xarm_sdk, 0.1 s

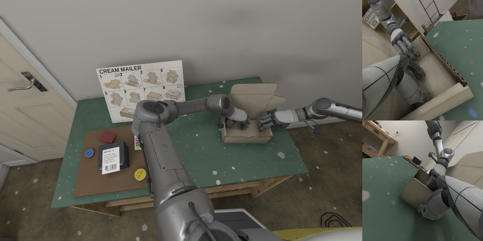R 557 -148 26, 5 39 -92, 7 92 40, 17, tips 18 45 129, 25 79 136, 7 79 135, -11 80 131. L 585 -4 19, 9 -2 -100, 8 100 -1, 44, tips 14 -21 134, 25 -81 135, 6 -82 135, -11 -83 131. Base. Camera 133 251 823, 54 3 -84, -4 -100 -6
right.set_servo_cartesian([556.6, -148.2, 26.3, 156.6, 1.0, 175.2])
right.set_gripper_position(142)
right.move_thumb(18.1, 45.4, 129.3)
right.move_index(25.4, 78.7, 135.9)
right.move_middle(6.7, 79.2, 134.9)
right.move_ring(-11.1, 79.8, 130.8)
left.set_servo_cartesian([585.5, -4.0, 18.9, -179.4, 5.4, 175.7])
left.set_gripper_position(362)
left.move_thumb(13.8, -21.5, 134.0)
left.move_index(24.8, -81.4, 134.8)
left.move_middle(6.3, -82.4, 134.9)
left.move_ring(-11.0, -82.9, 131.2)
base.move(0.0, 0.0, 0.0)

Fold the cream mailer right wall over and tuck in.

right.set_servo_cartesian([555.3, -147.3, 4.9, 157.8, 0.2, 175.1])
right.set_gripper_position(20)
right.move_thumb(17.6, 53.4, 127.7)
right.move_index(23.4, 60.6, 131.6)
right.move_middle(6.6, 70.8, 132.8)
right.move_ring(-11.1, 76.8, 130.9)
left.set_servo_cartesian([584.9, -0.7, 5.3, -180.0, 5.1, 175.6])
left.set_gripper_position(368)
left.move_thumb(13.9, -20.5, 134.4)
left.move_index(25.1, -81.7, 135.5)
left.move_middle(6.2, -82.5, 134.9)
left.move_ring(-10.9, -82.7, 131.2)
